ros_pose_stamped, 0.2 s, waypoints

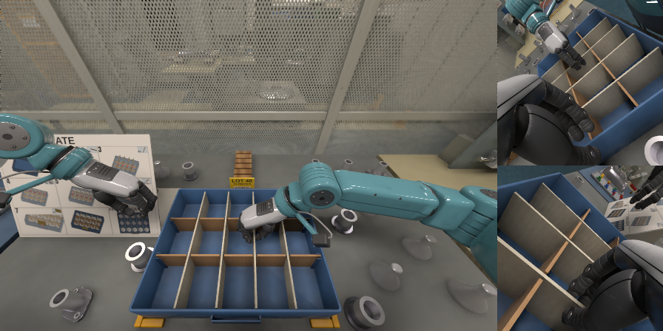R 361 -13 928, 0 7 -100, 4 100 7, 4, tips 14 36 124, 24 54 126, 6 55 125. L 378 260 1016, 0 0 -100, -8 100 0, 16, tips 15 -31 125, 24 -62 125, 6 -62 125. Base. Head 0 41. Camera 160 0 1351, 75 0 -66, 0 -100 0
right_pose: {position: {x: 0.3612, y: -0.0132, z: 0.9275}, orientation: {x: -0.019, y: -0.999, z: -0.036, w: 0.000}}
right_gripper: {position: 0.0037}
right_thumb: {thumb_x: 0.0143, thumb_y: 0.0357, thumb_z: 0.1243}
right_index: {index_x: 0.0241, index_y: 0.0539, index_z: 0.1258}
right_middle: {middle_x: 0.0059, middle_y: 0.0549, middle_z: 0.1249}
left_pose: {position: {x: 0.3784, y: 0.2605, z: 1.0161}, orientation: {x: 0.038, y: -0.999, z: -0.002, w: 0.001}}
left_gripper: {position: 0.0161}
left_thumb: {thumb_x: 0.0151, thumb_y: -0.0309, thumb_z: 0.1245}
left_index: {index_x: 0.0240, index_y: -0.0619, index_z: 0.1252}
left_middle: {middle_x: 0.0065, middle_y: -0.0622, middle_z: 0.1250}
base: {forward: 0.0000, left: 0.0000, turn_left: 0.000}
head: {pan: 0.001, tilt: 0.722}

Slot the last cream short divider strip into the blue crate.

right_pose: {position: {x: 0.3612, y: -0.0132, z: 0.9305}, orientation: {x: -0.019, y: -0.999, z: -0.036, w: 0.000}}
right_gripper: {position: 0.0167}
right_thumb: {thumb_x: 0.0153, thumb_y: 0.0297, thumb_z: 0.1243}
right_index: {index_x: 0.0241, index_y: 0.0629, index_z: 0.1258}
right_middle: {middle_x: 0.0059, middle_y: 0.0619, middle_z: 0.1249}
left_pose: {position: {x: 0.3785, y: 0.2605, z: 1.0162}, orientation: {x: 0.038, y: -0.999, z: -0.002, w: 0.001}}
left_gripper: {position: 0.0160}
left_thumb: {thumb_x: 0.0150, thumb_y: -0.0310, thumb_z: 0.1245}
left_index: {index_x: 0.0240, index_y: -0.0618, index_z: 0.1252}
left_middle: {middle_x: 0.0065, middle_y: -0.0621, middle_z: 0.1249}
